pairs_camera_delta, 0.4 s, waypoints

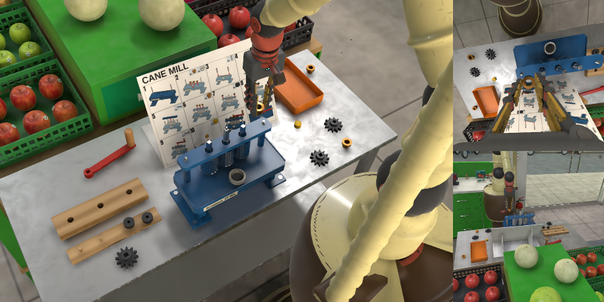R 86 -126 1272, -2 59 80, -91 33 -27, 30. Base. Camera 1233, 3 -60 -80

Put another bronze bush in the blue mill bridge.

position x=-40 y=+26 z=-1 rotation rx=-0.4 ry=-3.9 rz=-5.0 grip=-30 | base forward=+0 left=+0 turn_left=+0.1
